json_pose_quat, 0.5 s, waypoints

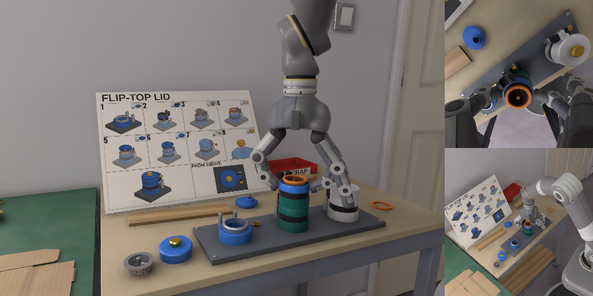R 511 -91 96, 0 0 -100, -76 -65 0, 53, tips 0 -41 165, 30 94 176, 0 36 164, -30 95 176. Base. Camera 93 319 303, 84 -50 -22, -51 -86 0
{"arm": {"position": [0.511, -0.091, 0.096], "rotation": [0.001, 0.910, -0.415, -0.002], "gripper": 0.053, "thumb": [0.000, -0.041, 0.165], "index": [0.030, 0.094, 0.176], "middle": [0.000, 0.036, 0.164], "ring": [-0.030, 0.095, 0.176]}, "base": [0.000, 0.000, 0.000]}

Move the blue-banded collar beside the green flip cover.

{"arm": {"position": [0.511, -0.091, 0.095], "rotation": [0.001, 0.910, -0.415, -0.001], "gripper": 0.061, "thumb": [0.000, -0.045, 0.171], "index": [0.030, 0.108, 0.169], "middle": [0.000, 0.041, 0.172], "ring": [-0.030, 0.108, 0.170]}}
